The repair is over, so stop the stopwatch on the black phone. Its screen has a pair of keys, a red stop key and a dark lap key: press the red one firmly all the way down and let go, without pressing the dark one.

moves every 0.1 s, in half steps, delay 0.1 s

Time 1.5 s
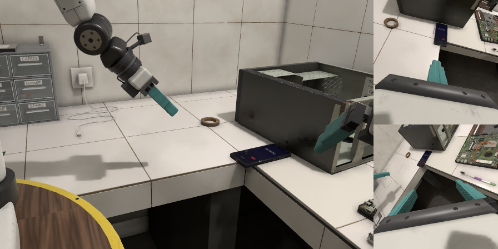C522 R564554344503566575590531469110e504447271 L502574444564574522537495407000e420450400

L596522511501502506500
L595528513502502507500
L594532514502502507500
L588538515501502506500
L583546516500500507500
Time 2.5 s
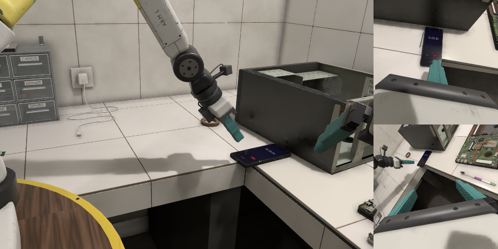C522 R564554344503566575590531469110e503446271 L543596451556581520534500406000e457470413

L503504502
hold
hold
hold
hold
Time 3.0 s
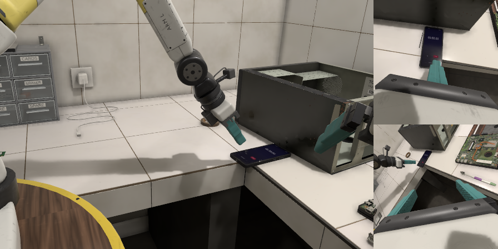C522 R564554344503566575590531469110e503446271 L543597452556581520534500406000e458471413

hold
L497496498
hold
hold
hold
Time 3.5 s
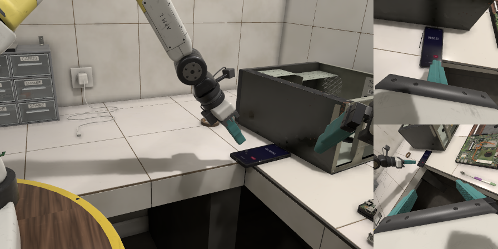C522 R564554344503566575590531469110e503447271 L543597452556581520534500406000e458471413

L510502503
L524506508
L538512513
L542518514
L541528512
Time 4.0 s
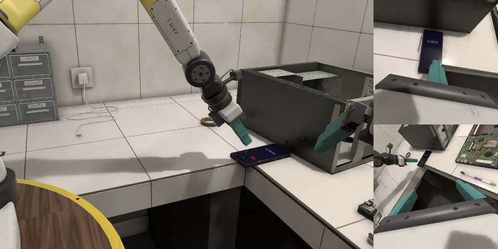C522 R564554344503566575590531469110e503446271 L551600454555581520534500406000e462477415

L533534512
L520534507
L509528501
L503522500
L501518498
